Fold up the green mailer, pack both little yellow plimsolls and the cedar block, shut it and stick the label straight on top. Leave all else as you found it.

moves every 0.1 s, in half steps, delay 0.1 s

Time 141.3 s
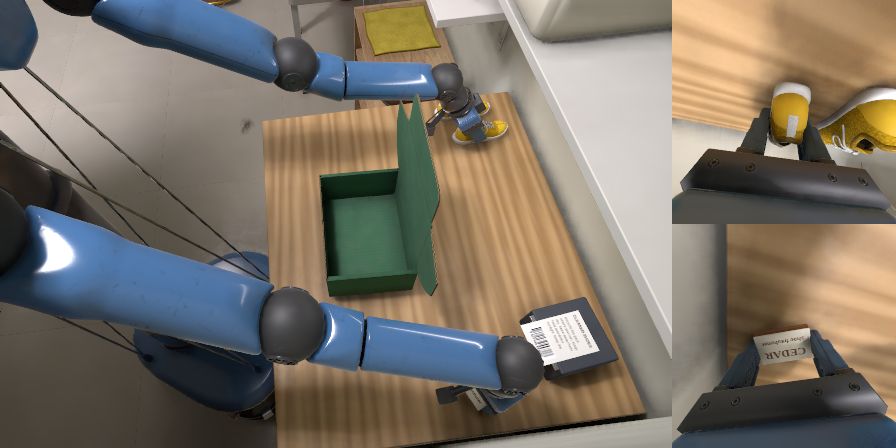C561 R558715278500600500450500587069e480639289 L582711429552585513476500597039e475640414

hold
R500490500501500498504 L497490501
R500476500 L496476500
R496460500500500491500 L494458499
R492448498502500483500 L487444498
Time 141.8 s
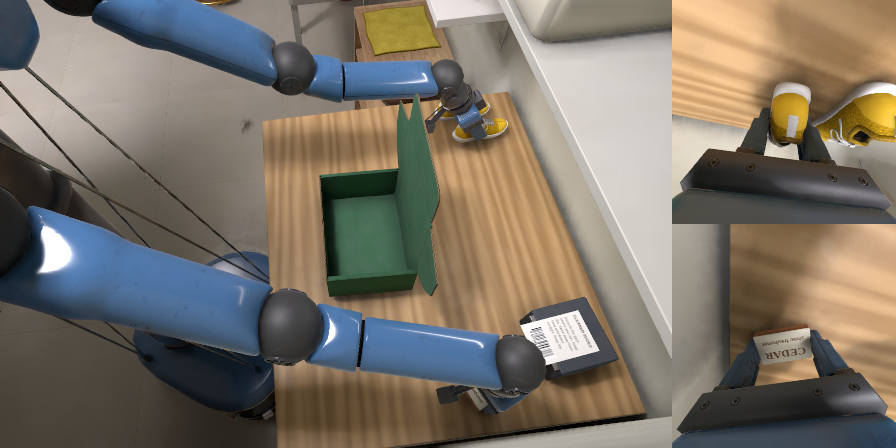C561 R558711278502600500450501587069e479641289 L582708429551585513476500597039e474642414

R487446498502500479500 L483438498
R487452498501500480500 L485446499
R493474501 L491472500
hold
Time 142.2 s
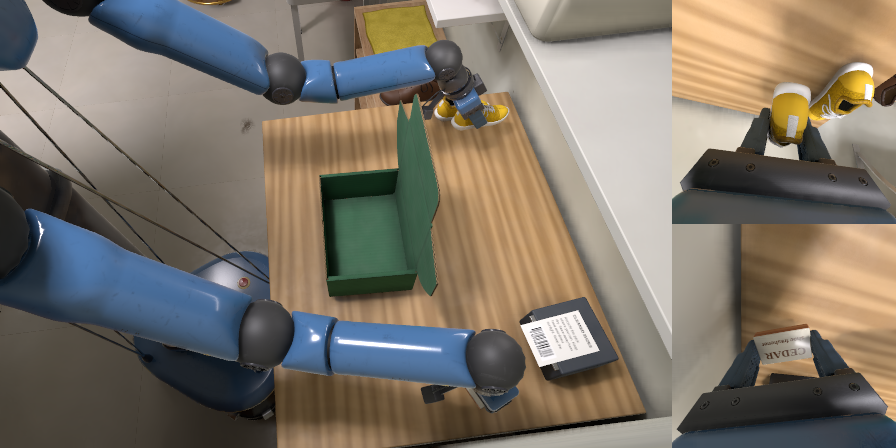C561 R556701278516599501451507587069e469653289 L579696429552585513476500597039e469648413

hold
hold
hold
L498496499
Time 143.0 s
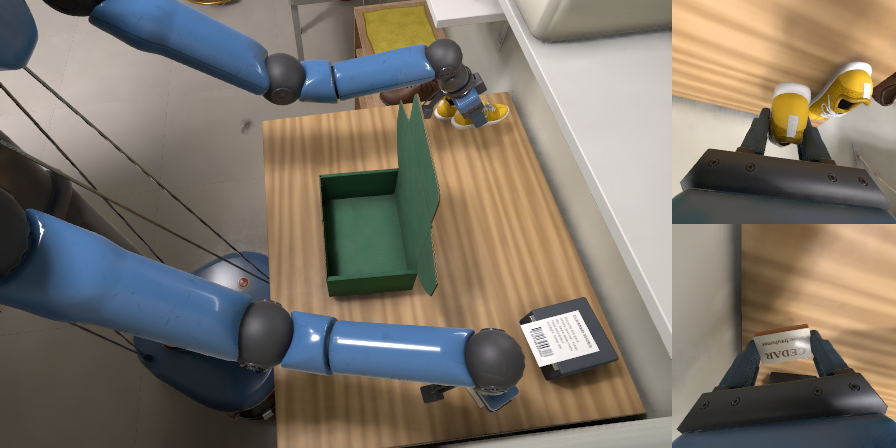C561 R556701278516599501451507587069e468653289 L579697429551585513476500597039e469648413

R420470498494478490500 L427492495500504500500
R403464501492474489500 L408490492501504498500
R405464507492474489500 L406484491501504498500
R414470511492472489500 L408488492501504498500
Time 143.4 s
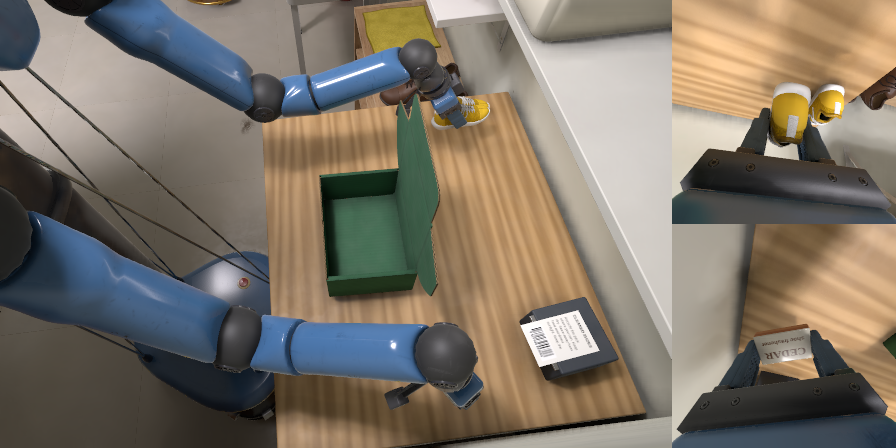C561 R540695278523597499439515578069e455664290 L564695428552584512478500598039e458660413

R428474515491472491500 L412490492500506500500
R440476522493474492500 L412490492500506500500
R449478526493474492500 L411488491500504500500
R458480531492472489500 L406486491500504500500
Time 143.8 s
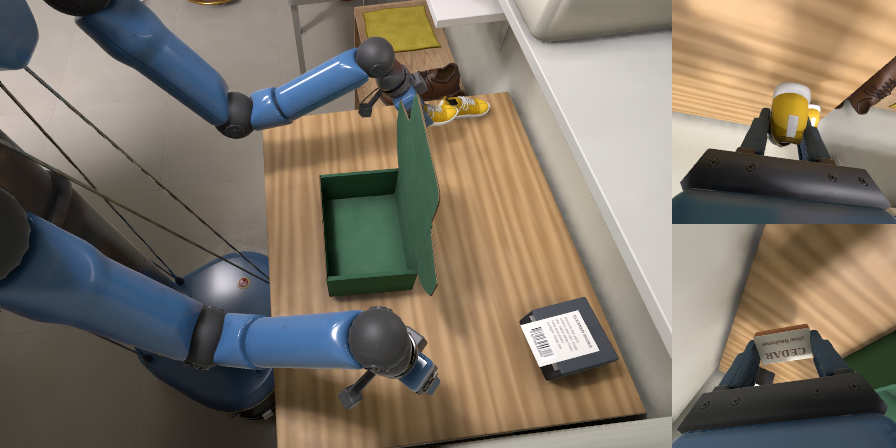C561 R525689282530595499426524563069e440672293 L544692426553584510482500598039e441670411

R465482539492472489500 L402484491500506500500
R472482553492474489500 L398482490
R475484568492474489500 L398480490500504500500
R479486579492474489500 L407480490500506500500
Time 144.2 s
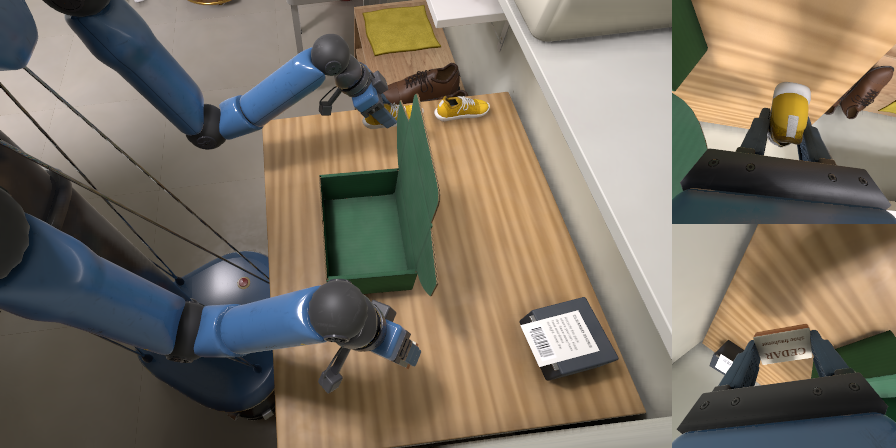C561 R518685292539592500418535545069e431676297 L523689424554584508485500599039e423677410

R481488587492474489500 L418482486500506500500
R484490590494472490500 L437484478500504500500
R489492590494472490500 L454486466500504500500
R491498594490474493500 L468488439501506498500
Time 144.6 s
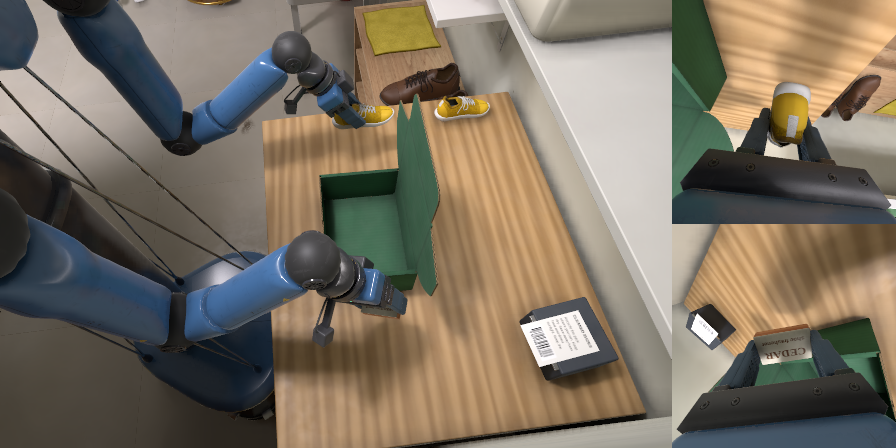C561 R515682312545589502413544525069e425677301 L507685420555583506489500599039e409679408

R494502598487474498500 L477488411499506497500
R496502594487474500500 L490490399498504499500
R497504583488474501500 L497496398500504500500
R497516555492480507500 L506498398
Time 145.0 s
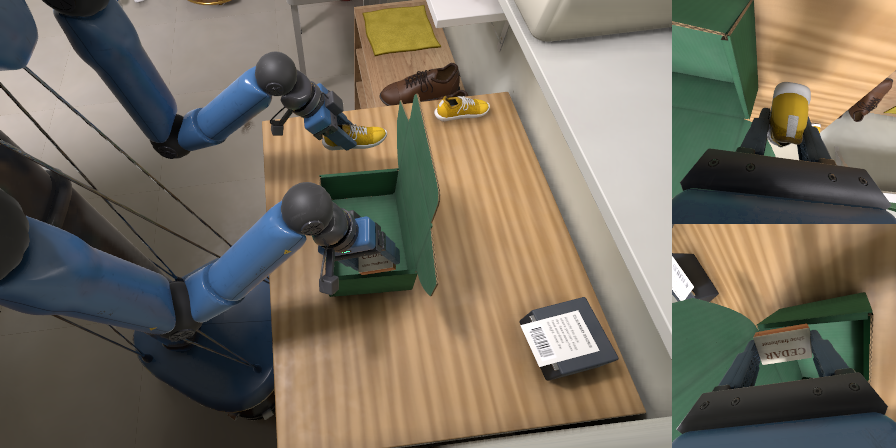C561 R513683332547588503412546503069e425677306 L502683401556583505492500600039e404680406

R497530523495488515500 L510500398
R497556505496494522500 L511502405
R497580501497498528500 L512506417
R495592497498500530500 L513530437498502504500
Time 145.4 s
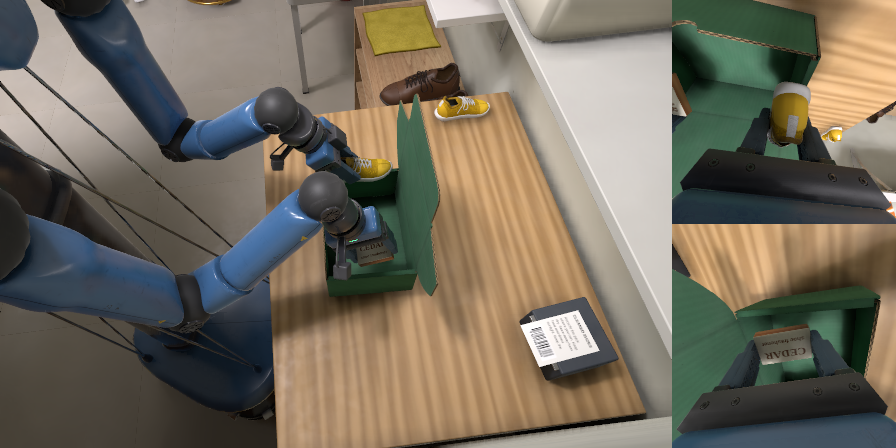C561 R513692338534594502406534493069e428676309 L504683380556583505493499600039e409679403

R491590496498500530500 L512560457498502508500
R493572496497500528500 L508582479
R495550497497500523500 L504590496
R495528497499500515500 L499580502498500499500
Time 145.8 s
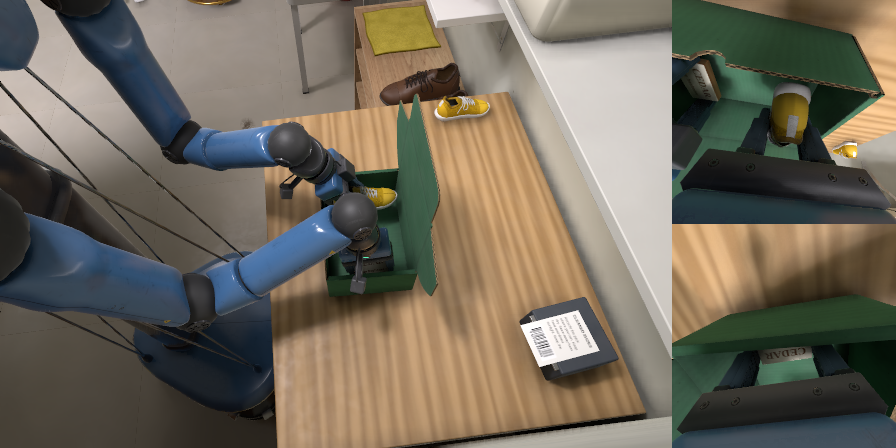C561 R512710337513599501401513493069e432675309 L507697372553585504494499600039e411679402

R496514500501500507500 L497564501
R498506499 L497542501
R498502499500500500515 L497524501500500500516
L500510500
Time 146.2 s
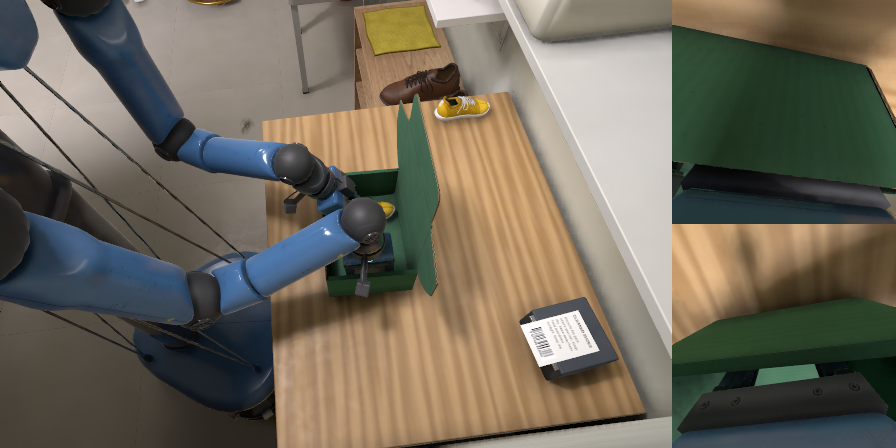C561 R511713337507600501401507493069e434674310 L507710372553585503494500600039e406679404

R500500500
hold
hold
hold
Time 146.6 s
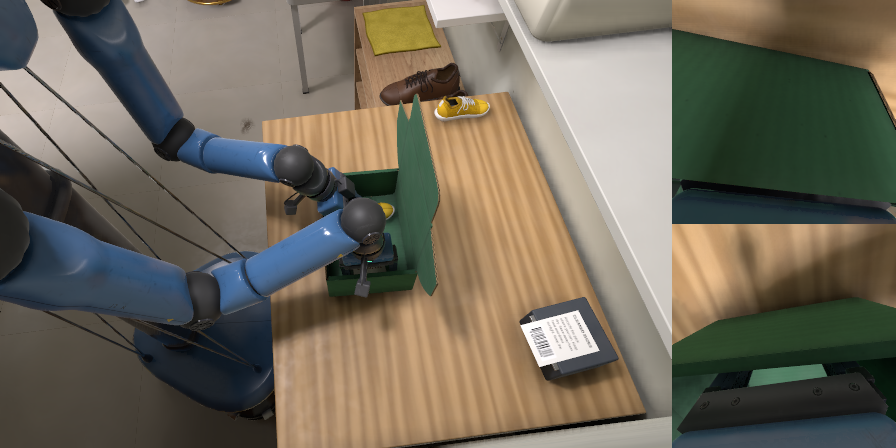C561 R511713337507600501401507493084e434674310 L507711372553585503494500600055e406679404

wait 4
L500498500
hold
hold
hold
R502468501500500487500 L500468500
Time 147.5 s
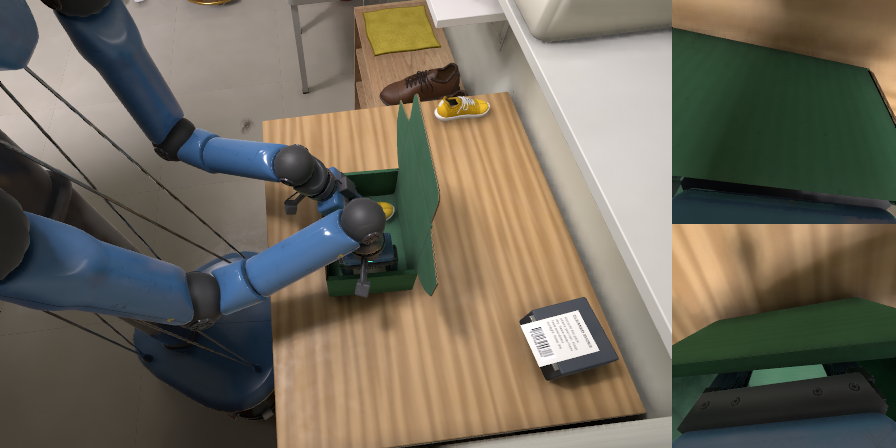C561 R511713337507600501401507493084e434674310 L507711372553585503494500600055e406679404

R506438501502500474500 L500436500
R506434501503500472500 L498412499
R504442500503500477500 L497404501
R504446500501500480500 L496412512
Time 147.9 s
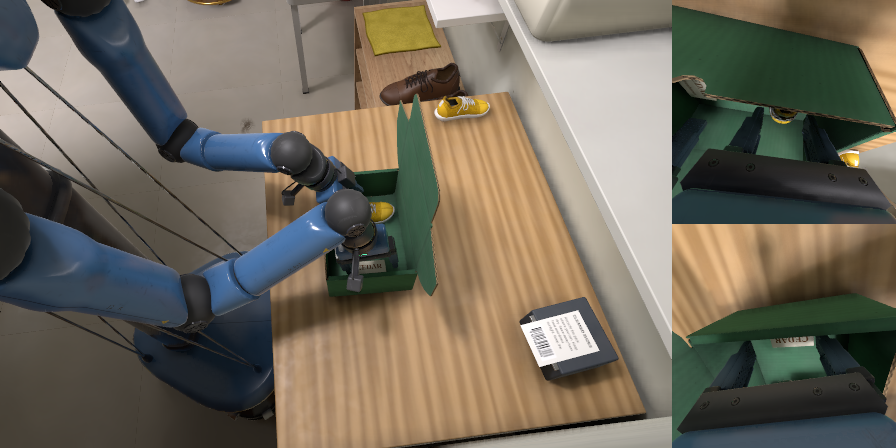C561 R512703337522598502403522493084e430675309 L507699372553585503494500600055e409679403

R505446498501500480497 L496432525
R503436499503500477500 L497462541500502500500
R502428496502500474500 L499486555500504500503
R501442489503502477500 L499496569
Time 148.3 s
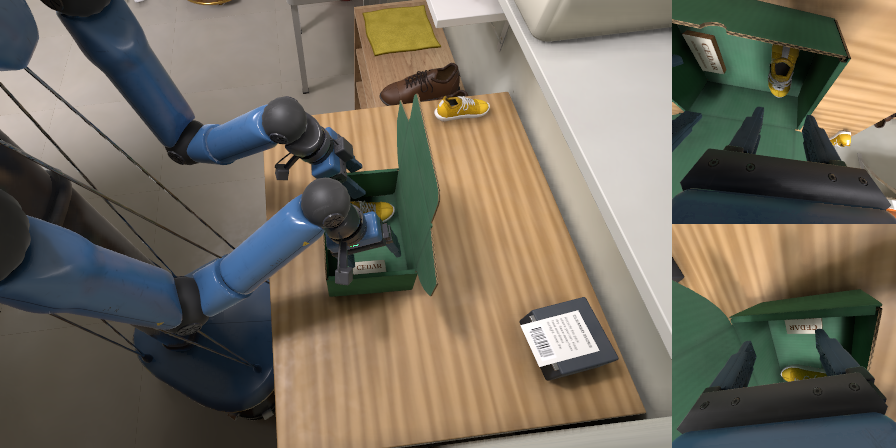C561 R513690337538593503408538493084e427676308 L506684377553585503494500600055e413679401

R504464479509502482500 L501498579
R507486454516502495500 L504498587502502501500
R510500427521504508504 L506498592
R511506414522504513500 L507500593
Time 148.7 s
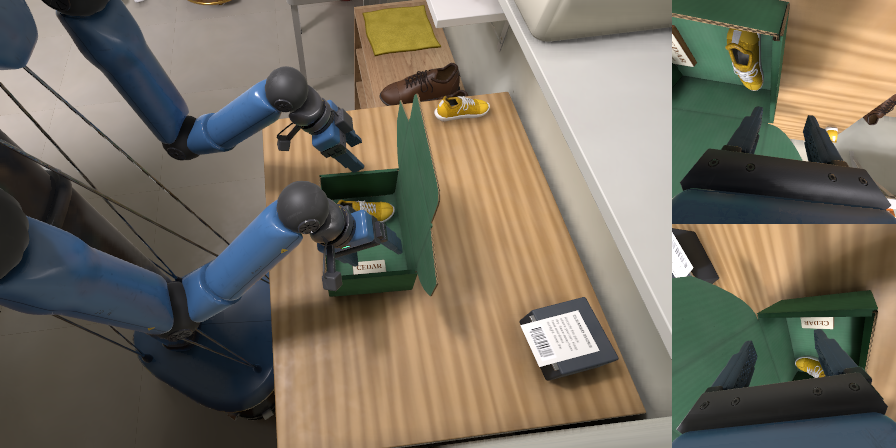C561 R514681331549587508413549498081e424677305 L506683394553585502496500600058e411679405

R512506417524504514507 L510500592500500500500
R511508441524504514500 L511498590501502498500
R510512467524504514505 L512498584501502498503
R511518483522504513500 L514500572
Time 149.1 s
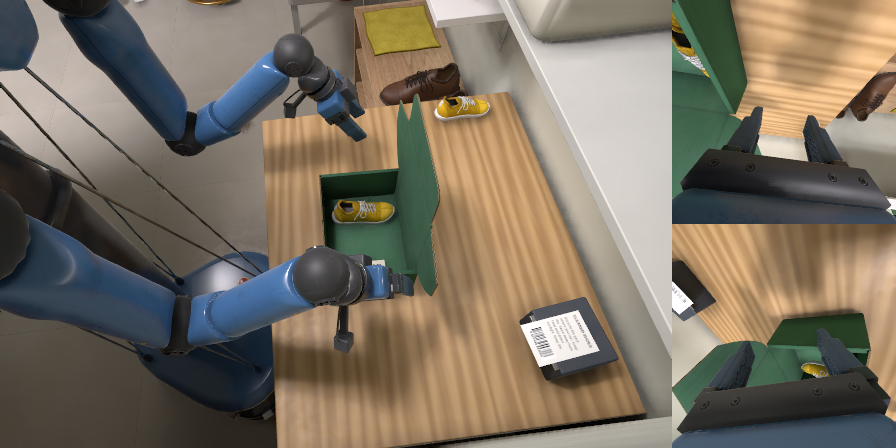C561 R516683314540589524408539509088e427677299 L509683415553585501498500600058e412679408

R512526488522504513500 L516500557502502501504
R513528491524504514500 L522500546
R514528494524504514504 L528502538
R517522497524504514500 L536506536500502500500
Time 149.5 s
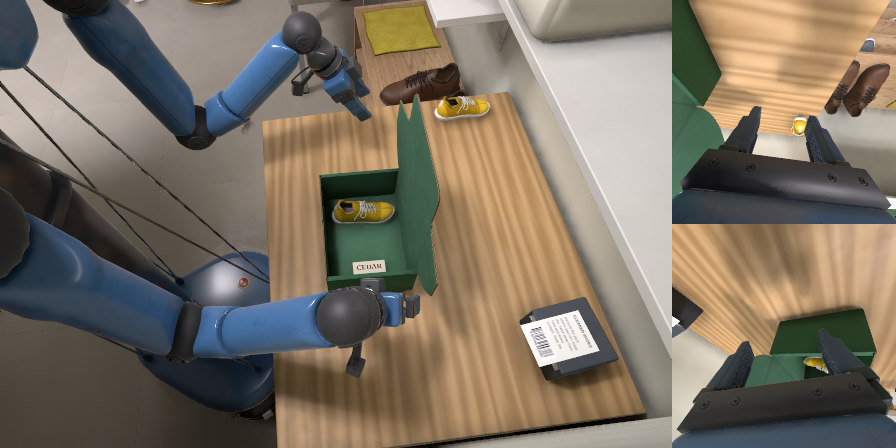C561 R519688311532587539405527518090e431676296 L512683428553585500499500600062e417678411

R520512501525504512500 L543508535
R526502506525504512500 L551510537
R530498511524504514500 L559512534500502500503
R537496516524504514500 L566516533
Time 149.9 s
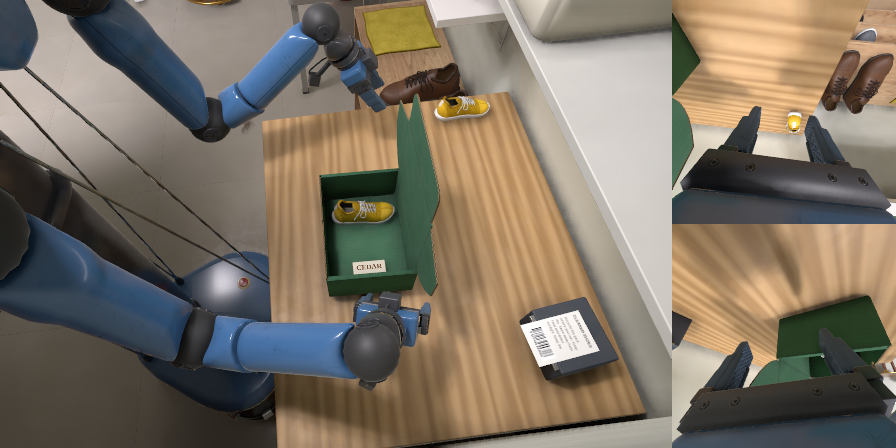C561 R523691312525580554404513524094e436674293 L522685436553585500501500600062e426676415

R539496517522504513500 L573518532501502498504
R526496511514502507500 L578518528
L583520526
L588522521500502500500
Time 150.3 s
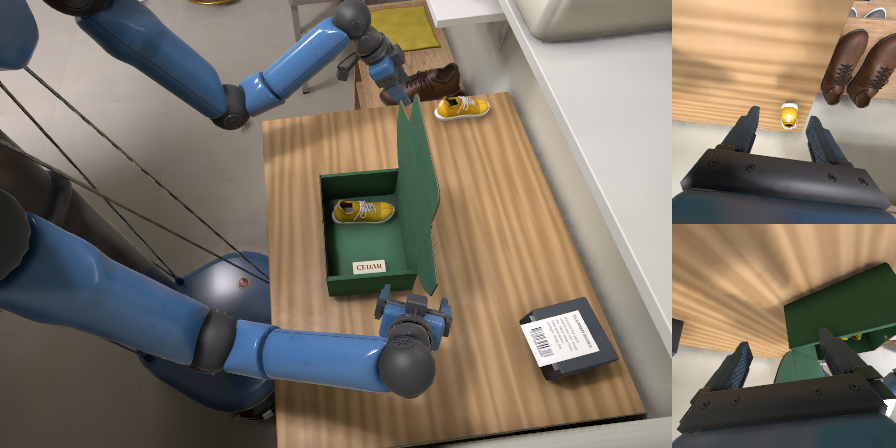C561 R531691315519573566404500527094e444670291 L538689443553585499502500600066e438671419

L591522519
L596522514501502498500
L593522510501502498500
L558514504
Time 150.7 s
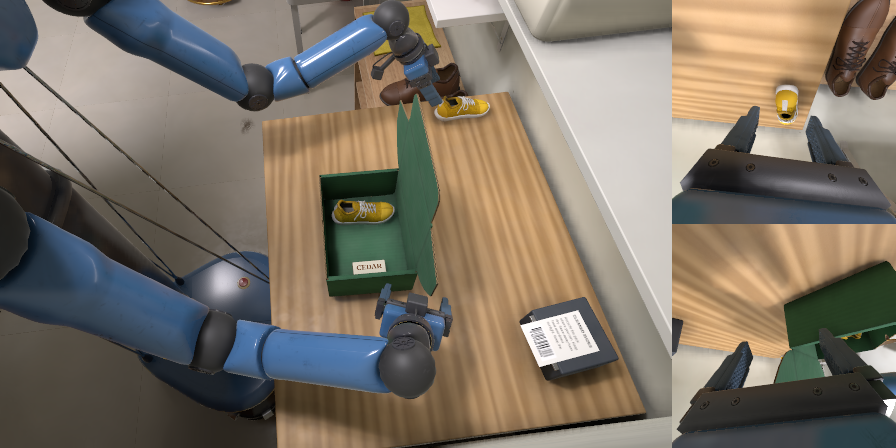C561 R530691315519573566404501528094e444670291 L558694447553585498504500600066e453661424

hold
hold
hold
hold
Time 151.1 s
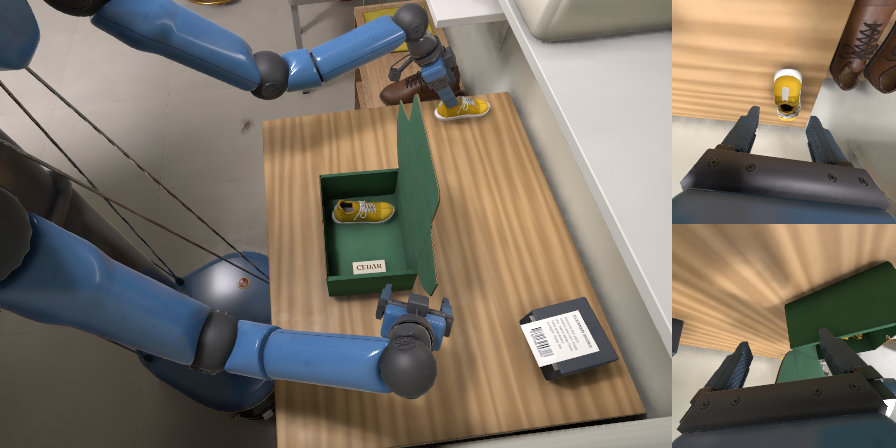C561 R531691315519573566404500528094e444670291 L566696448553585498504500600066e459656425

hold
L502502501
L502502501
hold
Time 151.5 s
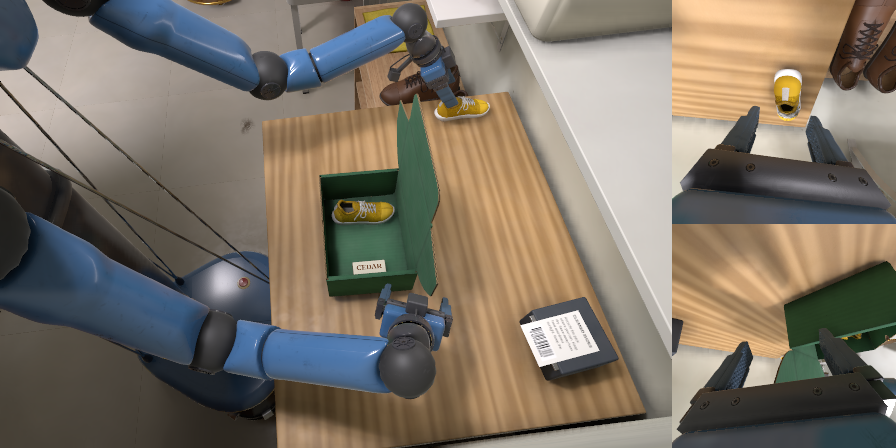C561 R531691315519573566404500528094e444670291 L566696448553585498504500600066e459656425

hold
L515526501500490500500
L533554501500480500500
L539562502500486500500
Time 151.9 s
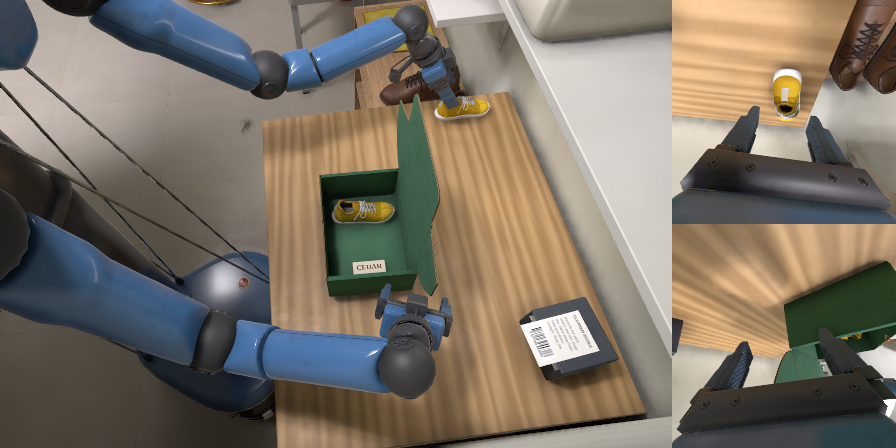C561 R530691315519573566404501528094e444670291 L567699448553585499501500600066e460655425

L537554503
L526538502
L513522500
hold
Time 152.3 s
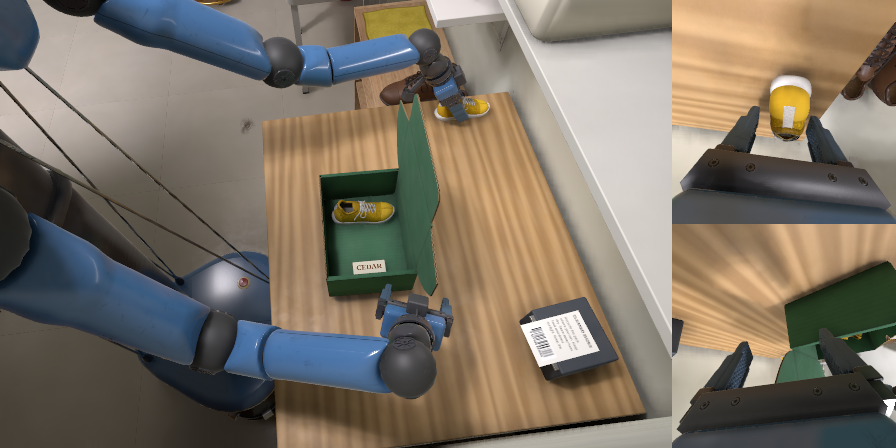C561 R531691315519573566404500528094e444670291 L575710448553585502495500600066e468648425

L500500500
hold
L500500500500500500469
hold
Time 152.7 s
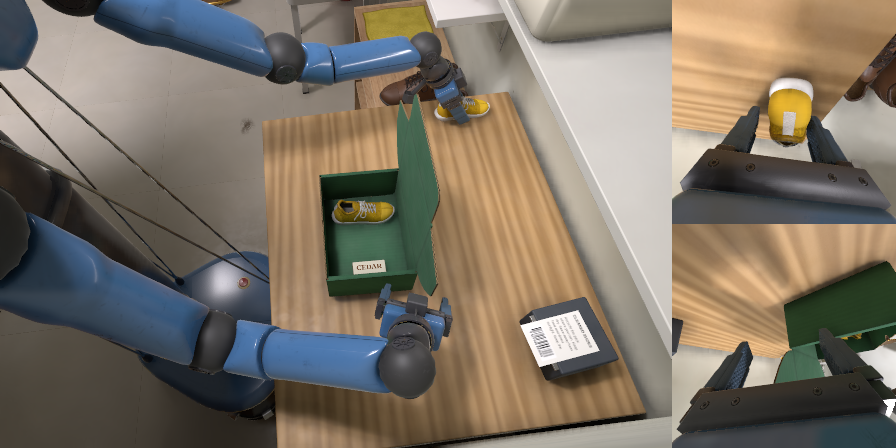C561 R530691315519573566404501528094e444670291 L575712448553585503495500600066e469646425

hold
hold
hold
L500500500
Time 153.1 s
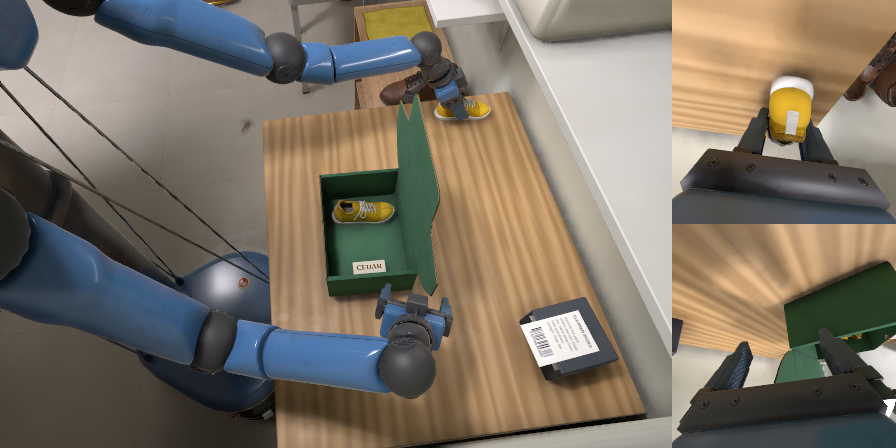C561 R531691315519573566404501527094e444670291 L575712448553585503495500600042e469646426

L500498500
L498484499
L496466500
L487434500
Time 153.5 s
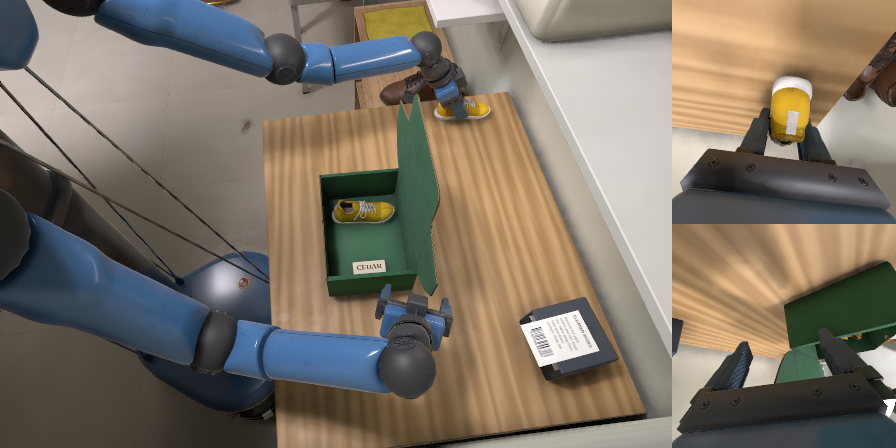C561 R531691315519573566404500528094e444670291 L575711448553585503495500600040e468647425

L478416500
L483440498
L492478498
L500498500
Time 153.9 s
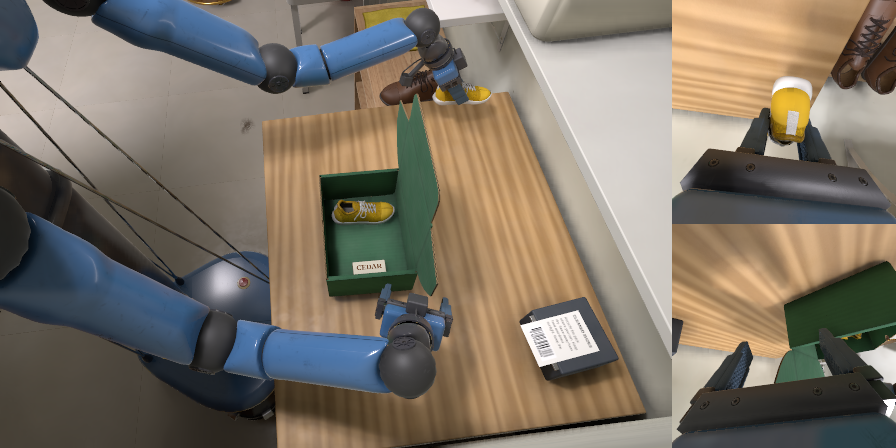C561 R530691315519573566404501527094e444670291 L572697448553585503495500600040e464652425

hold
L494498499
L460492491
L423490484
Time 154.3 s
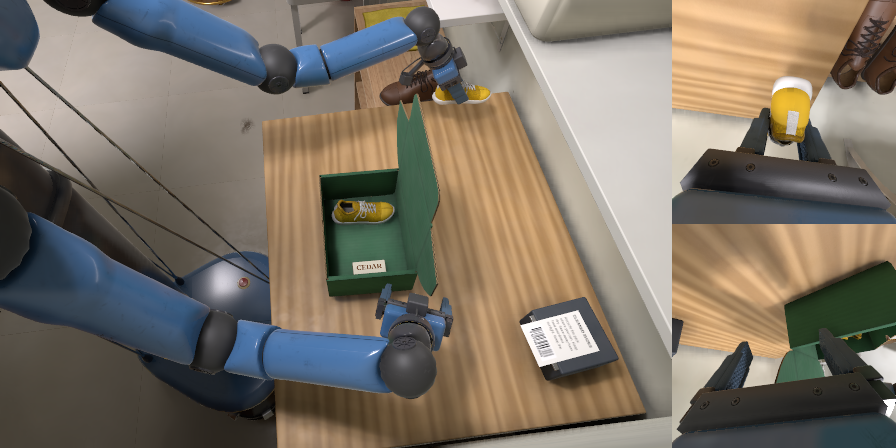C561 R531691315519573566404500528094e444670291 L572697448553585503495500600040e463652424

L406488478
L405486475
L408486474501498498500
L409486473
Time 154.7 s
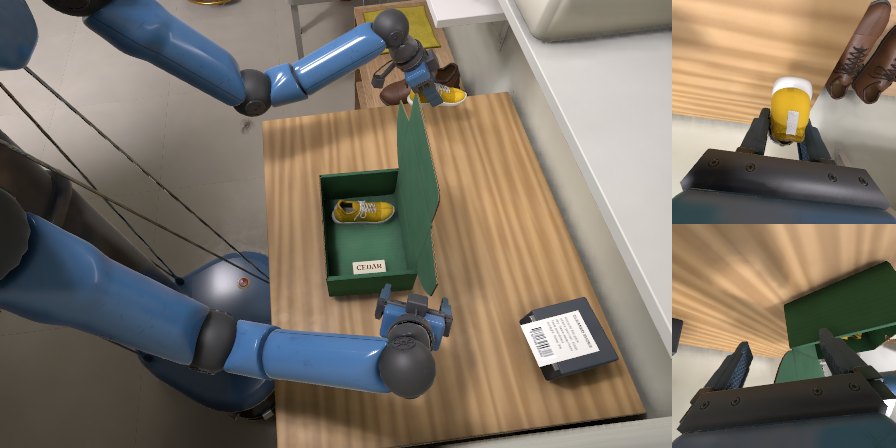C561 R530691315519573566404500527094e444670291 L553694444553584503495500600040e448665420

L408486470
L406484469
L402482469
L398480467
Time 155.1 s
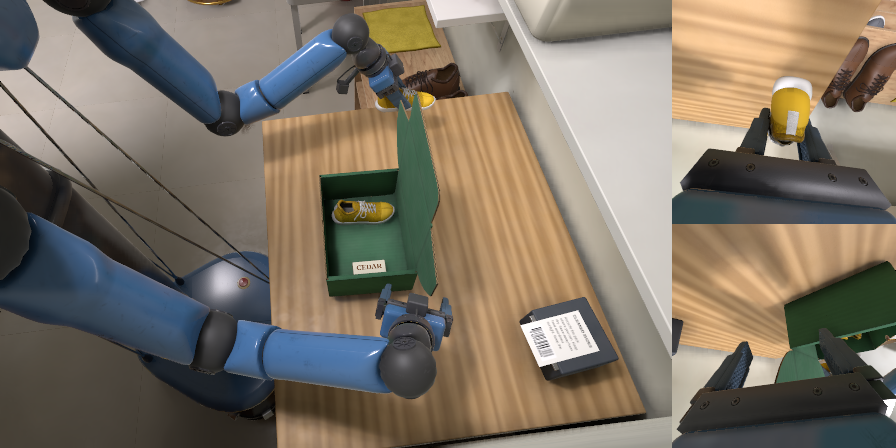C561 R531691315519573566404500527094e444670291 L533691437554584504494500600040e431674415

L402480463498500499500
L413482459
L433484455501500498500
L452486447
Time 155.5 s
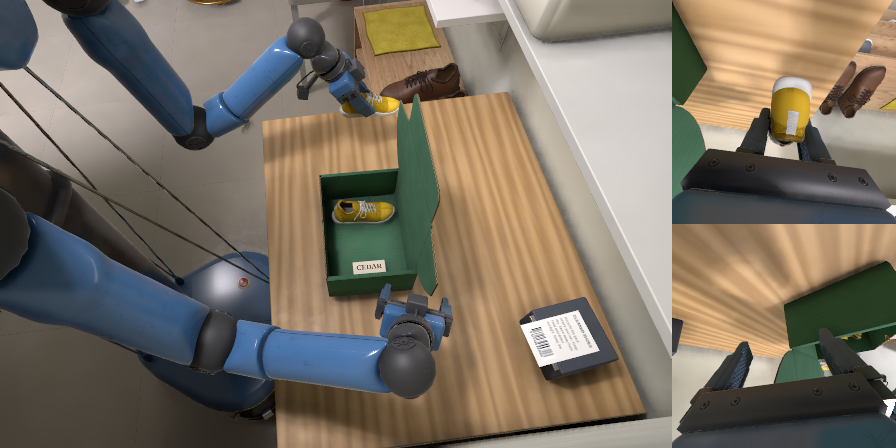C561 R531691315519573566404500527094e444670291 L512686430555584503494500600040e414679410

L468488429
L478488413
L486490402
L492492395498500499500
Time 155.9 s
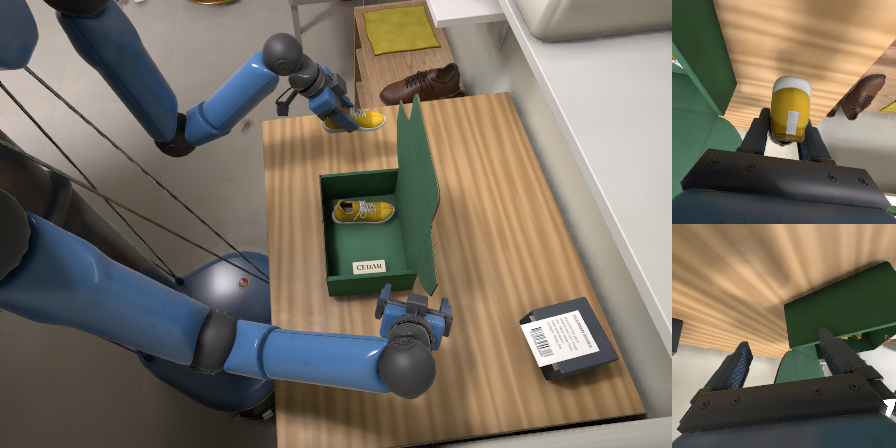C561 R531691315519573566404500528094e444670291 L504684415555583504493499600040e405679407

L499496394
L504498397
L510500395
L511500392
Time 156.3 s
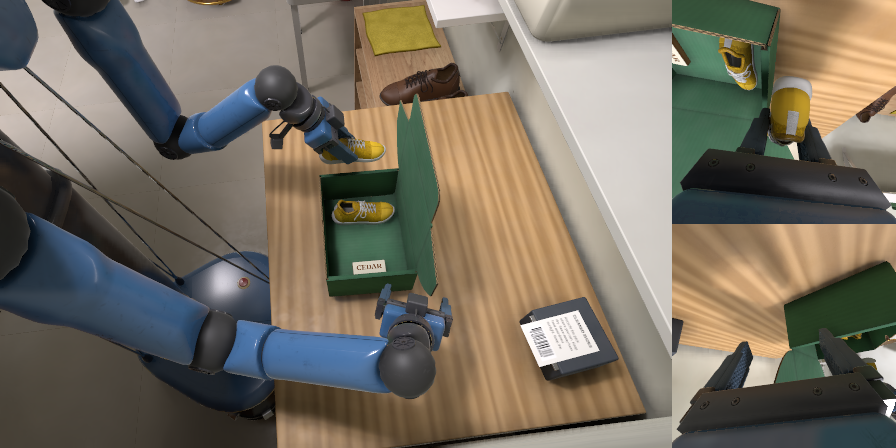C561 R531691315519573566404501528094e444670291 L503683392555583504493500600040e407679405

L510500394
L510500398
L510500409
L509506424
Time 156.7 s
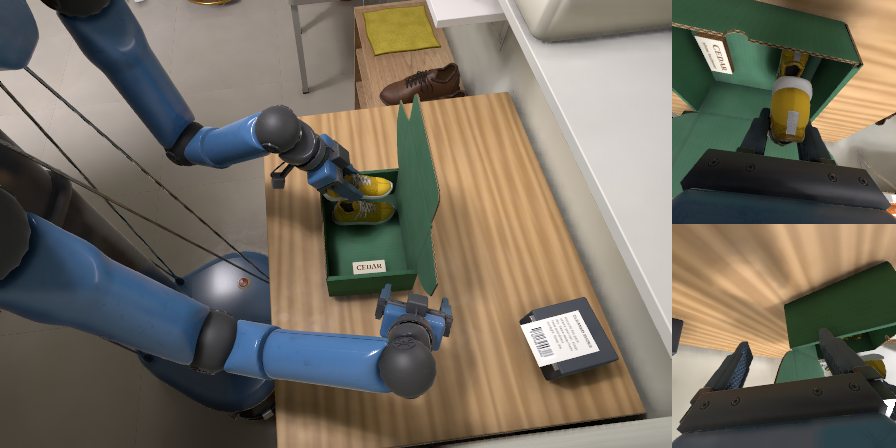C561 R531691315519573566404500528094e444670291 L505683369555583504493500600040e415678399

L511534443498500504500
L513564460499500506500
L508584479
L503588495
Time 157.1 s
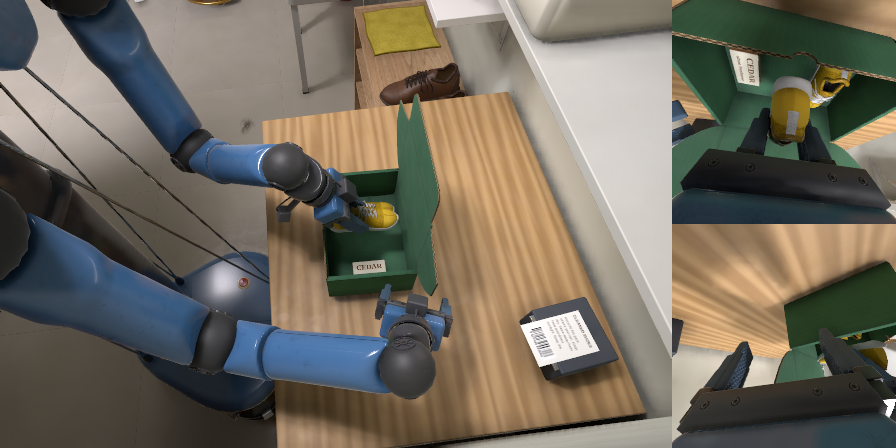C561 R531691315519573566404500528094e444670291 L508691355553585504493500600039e418677394

L499578502
L498562504
L498542504
L499522502500502500515
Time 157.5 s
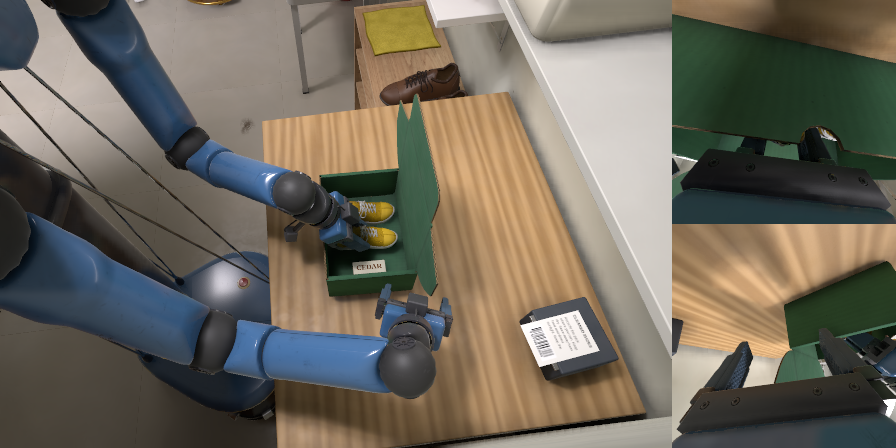C561 R531691315519573566404501528094e444670291 L508708354553585504493500600039e414678397

L500508500
hold
hold
hold
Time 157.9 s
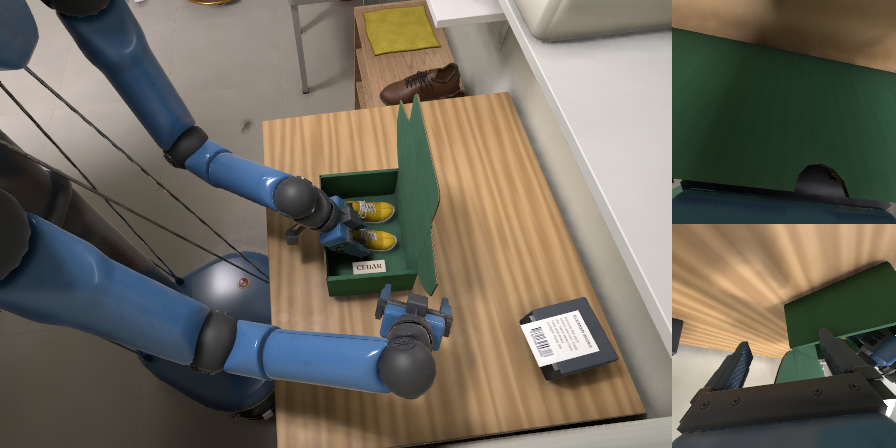C561 R531691315519573566404500528094e444670291 L508711354553585503494500600054e413678398

hold
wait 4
L497468501
L497434501
L500412500
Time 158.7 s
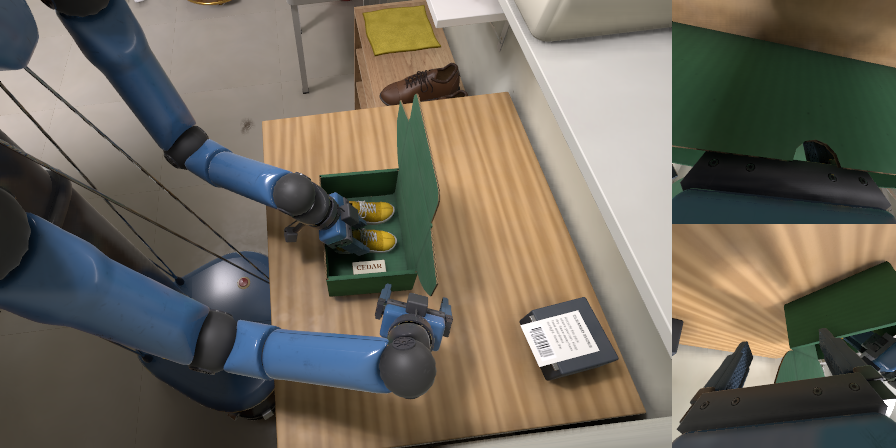C561 R531691315519573566404500528094e444670291 L508706355553585503494500600054e414678397

L502406501500502500504
L497424514498514499500
L495450529497528496508
L494468539498534495500
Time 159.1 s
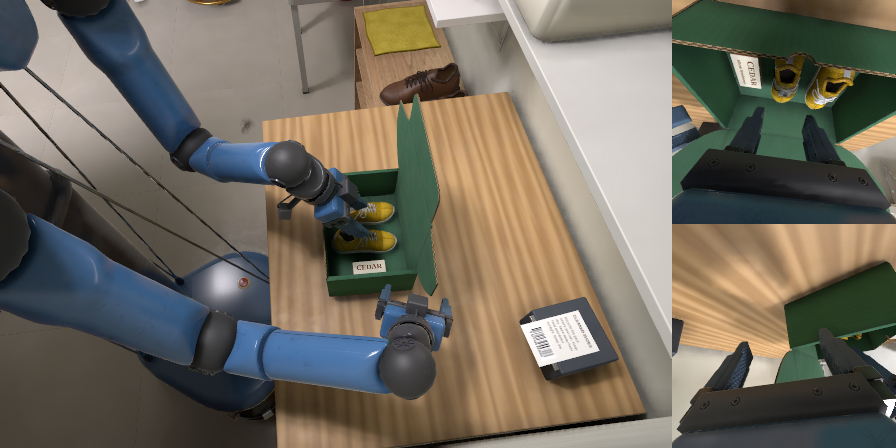C561 R531691314519573566404500528094e444670291 L507688356554584498502501600058e418677395

L496474545496534494505
L496484549496534494500
L497490552498536495504
L497494559498536495500
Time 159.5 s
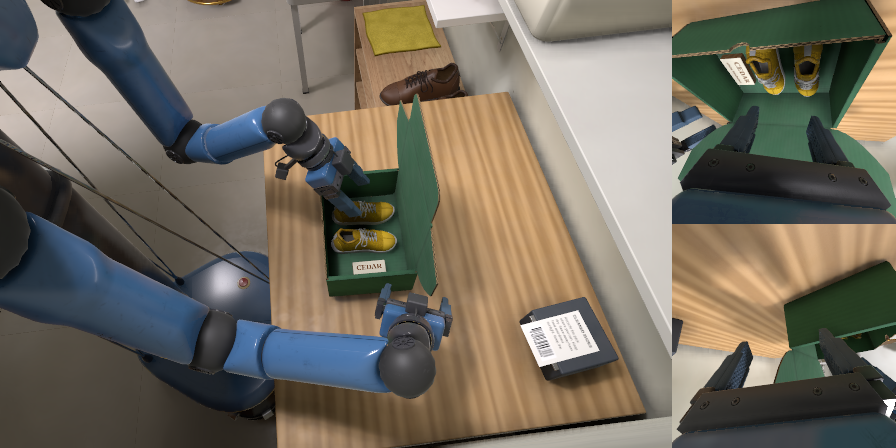C561 R531691315519573566404501527094e444670291 L506684367555582482528503596072e413679401

L500498567498534495505
L501498570498534495500
L503498571497534496504
L505498567497534496500
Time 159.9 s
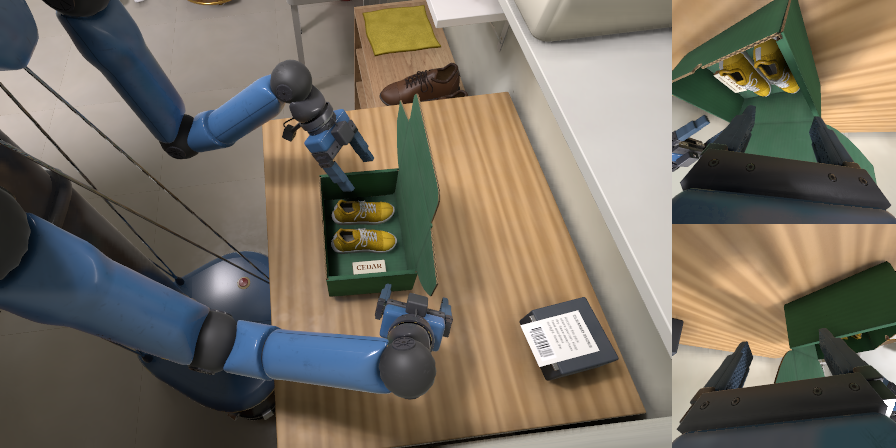C561 R531691315519573566404501528094e444670291 L507683381551579466553503585081e409679406

L508498564498536495504
L514496561498536495500
L523496556498534495505
L533498554498534495500
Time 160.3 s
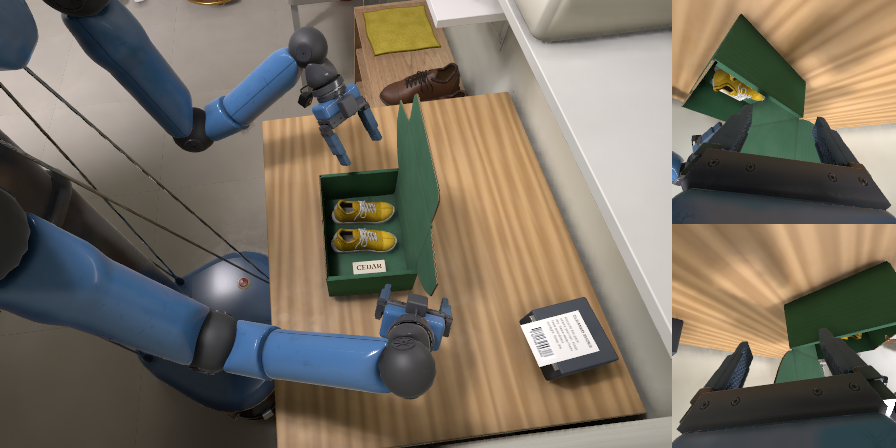C561 R531691315519573566404501528094e444670291 L509682395542576451574502567090e416678409

L540498554497536496504
L548496551497536496500
L548494546498532495500
L530496529500518496500
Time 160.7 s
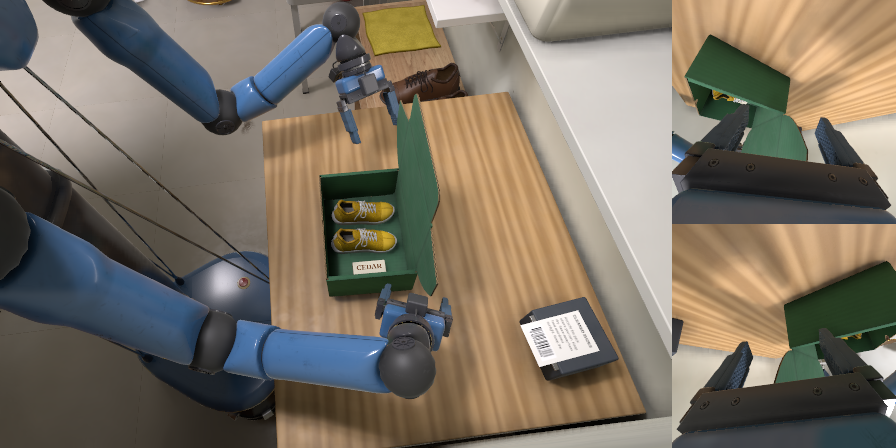C561 R531691315519573566404501528094e444670291 L519682407530574439589501545094e431674417

hold
L498498499500500500500
hold
hold
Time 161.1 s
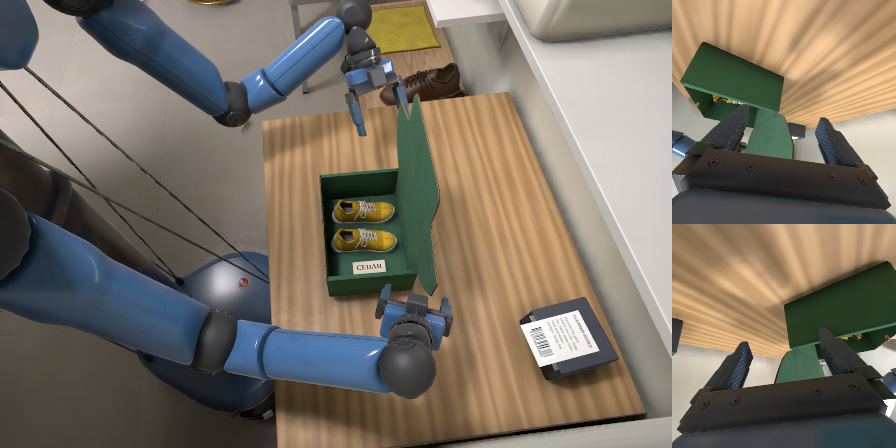C561 R531691315519573566404501528094e444670291 L521681409527573437592500540094e437671420

hold
R502490501e500490500 L502492501e498492499
R500474500e500476500 L500476500e498476499
R498460499e500462500 L498460499e500464500
